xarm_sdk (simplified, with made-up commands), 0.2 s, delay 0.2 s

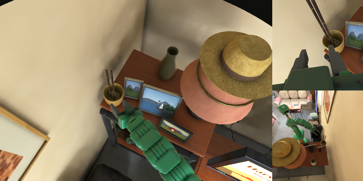R 576 -361 287, 74 -42 -53, -60 -75 -26, 48. Camera 401 -91 1193, 14 -37 -92, -89 -45 4
arm.set_servo_cartesian([576.1, -360.8, 286.7, -153.9, -54.1, -60.4])
arm.set_gripper_position(435)

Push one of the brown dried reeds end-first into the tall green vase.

arm.set_servo_cartesian([599.7, -420.9, 313.4, -176.7, -70.7, -34.0])
